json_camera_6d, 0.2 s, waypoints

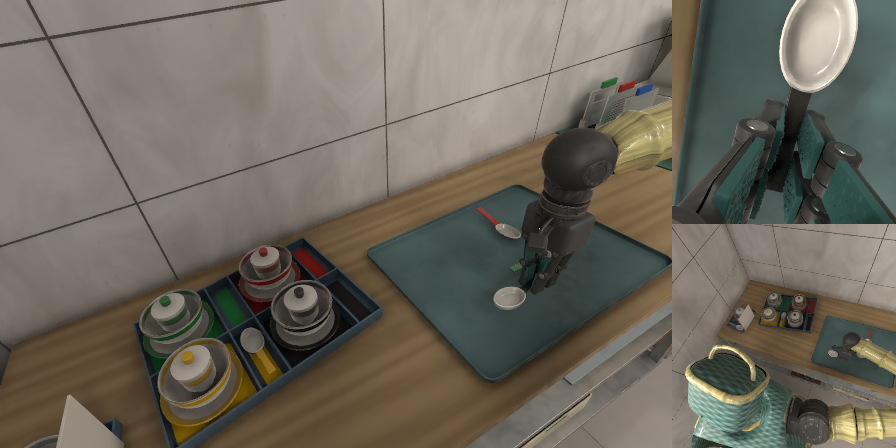R 361 95 626, 11 80 59, -43 -50 75, 12. Base. Camera 559, -11 -80 -59
{"arm": {"position": [0.361, 0.095, 0.626], "rotation": [-0.894, 0.340, -0.292, -0.434, -0.499, 0.750], "gripper": 0.012}, "base": [0.000, 0.000, 0.000]}

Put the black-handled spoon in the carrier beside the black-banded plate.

{"arm": {"position": [0.345, 0.086, 0.620], "rotation": [-0.912, 0.317, -0.259, -0.395, -0.513, 0.762], "gripper": 0.000}, "base": [0.000, 0.000, 0.000]}
